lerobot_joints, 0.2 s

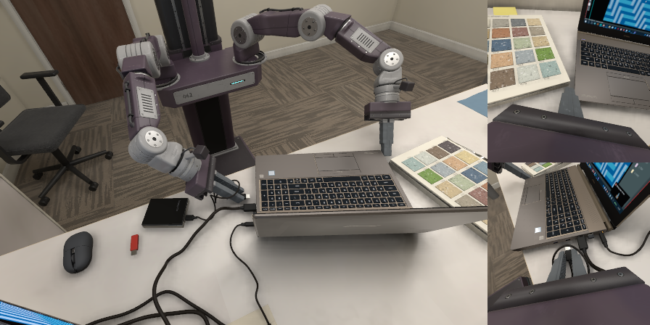R joints 9 68 50 50 62 -101, 638 -102 24, 26 64 -73, 92 -38 -1, 15. L joints 29 71 45 51 48 -87, 683 353 23, 63 -32 -71, -46 -89 0, 0. Torso joints 498. Camera 1038 -205 555, -67 22 -71, 38 92 -8
{"right_j1.pos": 9.1, "right_j2.pos": 67.6, "right_j3.pos": 50.3, "right_j4.pos": 49.8, "right_j5.pos": 61.5, "right_j6.pos": -101.3, "right_grip.pos": 14, "left_j1.pos": 28.6, "left_j2.pos": 70.6, "left_j3.pos": 45.1, "left_j4.pos": 51.3, "left_j5.pos": 48.5, "left_j6.pos": -86.5, "left_grip.pos": 0, "t1.pos": 498.3}

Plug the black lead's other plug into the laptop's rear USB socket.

{"right_j1.pos": 8.3, "right_j2.pos": 67.0, "right_j3.pos": 50.6, "right_j4.pos": 48.7, "right_j5.pos": 60.4, "right_j6.pos": -99.5, "right_grip.pos": 0, "left_j1.pos": 28.6, "left_j2.pos": 70.6, "left_j3.pos": 45.0, "left_j4.pos": 51.3, "left_j5.pos": 48.5, "left_j6.pos": -86.5, "left_grip.pos": 0, "t1.pos": 498.3}
